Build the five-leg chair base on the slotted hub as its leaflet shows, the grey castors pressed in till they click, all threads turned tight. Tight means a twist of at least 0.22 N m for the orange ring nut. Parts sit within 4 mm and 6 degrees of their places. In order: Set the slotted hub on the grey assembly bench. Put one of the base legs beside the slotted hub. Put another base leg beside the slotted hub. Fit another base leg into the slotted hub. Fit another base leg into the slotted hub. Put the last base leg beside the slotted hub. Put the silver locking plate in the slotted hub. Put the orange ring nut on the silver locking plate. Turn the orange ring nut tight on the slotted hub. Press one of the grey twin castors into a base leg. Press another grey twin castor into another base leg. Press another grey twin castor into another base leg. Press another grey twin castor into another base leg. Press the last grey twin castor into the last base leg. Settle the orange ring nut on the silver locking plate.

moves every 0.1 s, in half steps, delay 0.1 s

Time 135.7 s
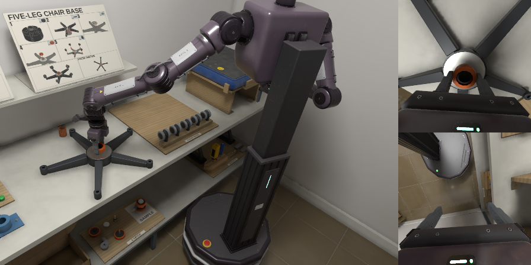C536 R617700611500600500434500575110e652636531 L410725513500600500520500598054e474622499

L502518499500586500500
L502518499500568500500
L503518500500552500500e502506503
L503518500500540500500
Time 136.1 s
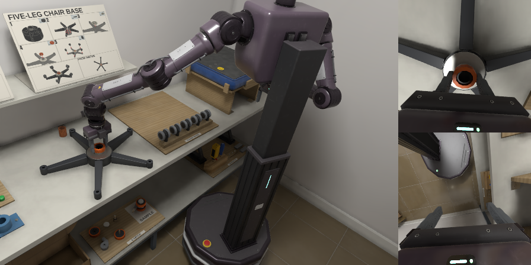C536 R617700611500600500434500575110e652636531 L410725513500600500573500569054e472618499

L503518500500532500500
L504518499500528500500
L504518499500518500500
hold
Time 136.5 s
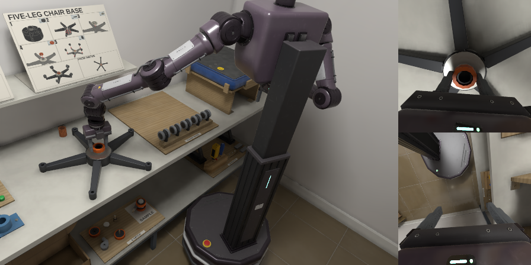C536 R617700611500600500434500575110e652636531 L410726513499600500585501553054e472618498

hold
L504508499499498498500
L502498499499494498516
L502496499
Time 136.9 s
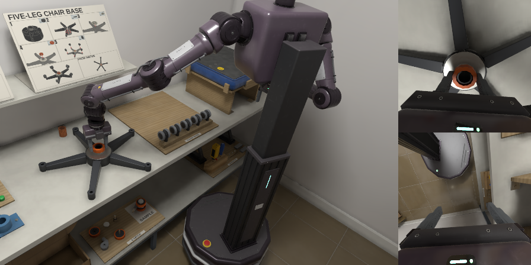C536 R617700611500600500434500575110e652636531 L410726513499600500585501552054e472618498

L502496499500496500500
hold
hold
hold
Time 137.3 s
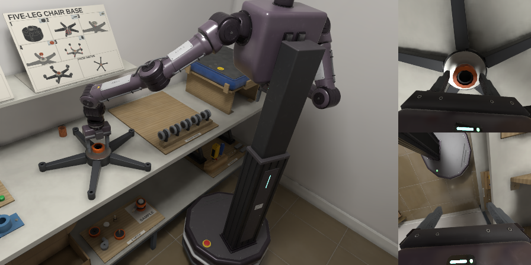C536 R617700611500600500434500575110e652636531 L410725513499600500584500554070e472618497

hold
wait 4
L504500499
hold
hold
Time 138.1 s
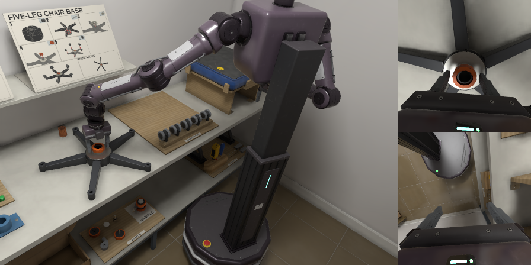C536 R617700611500600500434500575110e652636531 L410726513500600500584500554070e472618497

hold
L504482499500500500495
L507464502500498500500
L517458509500486500500
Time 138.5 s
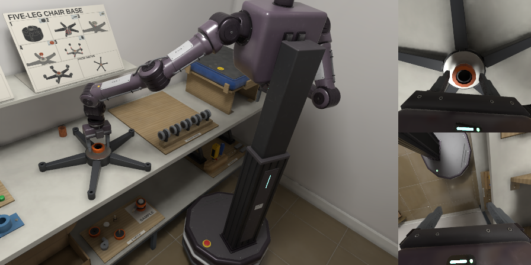C536 R617700611500600500434500575110e652636531 L410723513500600500584500554070e472617496

L534460522502472499500
L560462540502454499500e537506452
L582462558504436499500e551524454
L596468570506424501500e561538464
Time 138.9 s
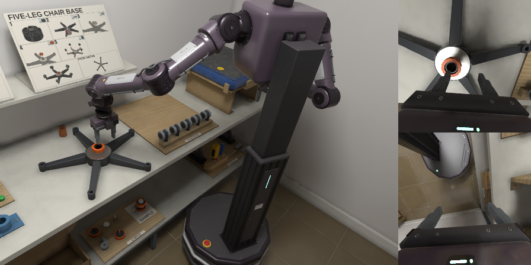C536 R617700611500600500434500575110e652636531 L419715520500600501566499575065e477616486

L605476576507416500500e565546476
L609484581507414500500e559540485
L609494583507414500500e558542496
L609500583507416500500e566552510
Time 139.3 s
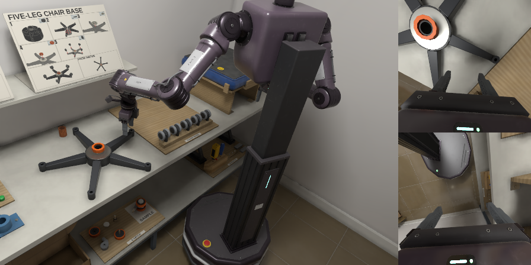C536 R617700611500600500434500575110e652636531 L442710537497600505509495599065e491624479

L609500583507416502500e573558523
L606500580504418502500e572558536
L602500578503422500500e581562554
L603500580502422499500e593562570
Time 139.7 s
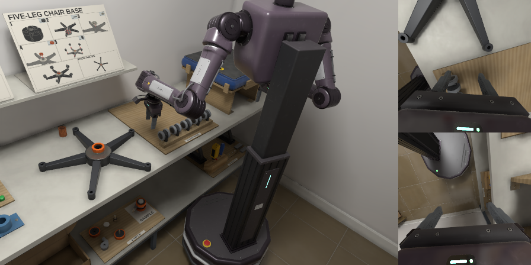C536 R617700611500600500434500575110e652636531 L465711555492600506448491585065e506636484

L607498582500420497500e606554577
L609496581500418497500e600536569
L609496581501418494500e573520550
L608494579502420493500
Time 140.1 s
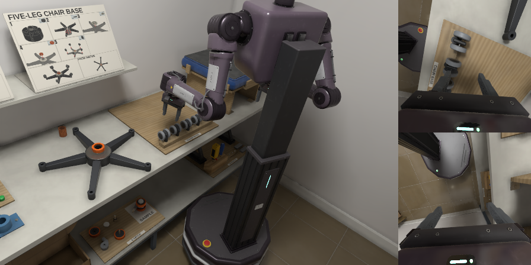C536 R617700611500600500434500575110e652636531 L489710574492600502408492539065e528648500

L608494579502420493500
L609498581501420492500
L607504582502420493500
L599512578504424495500
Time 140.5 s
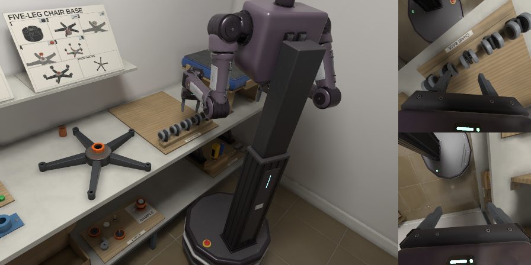C536 R617700611500600500434500575110e652636531 L513710592498600499402497478065e533650507

L588522569502432496500
L572526556503444498500
L555524543503458500500
L536520528502472499500
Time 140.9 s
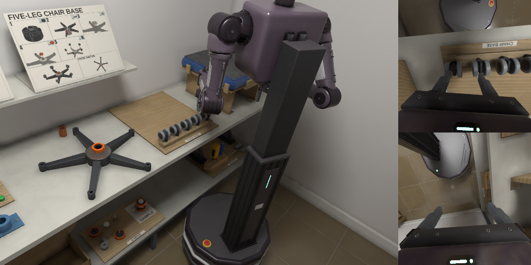C536 R617700611500600500434500575110e652636531 L531714607499600499424499435065e529651517

L522512516502484499500
L510504507502492499500
hold
L499500498
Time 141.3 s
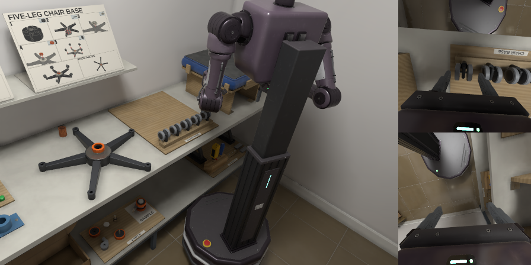C536 R617700611500600500434500575110e652636531 L536717610500600500432500427065e528651521

hold
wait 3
L498500497
hold
hold
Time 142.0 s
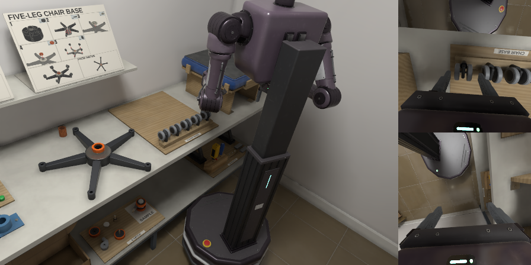C536 R617700611500600500434500575110e652636531 L535717610500600500432500427065e528651521

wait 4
L503510500
L506526501
L503540500500498500500
L500544500
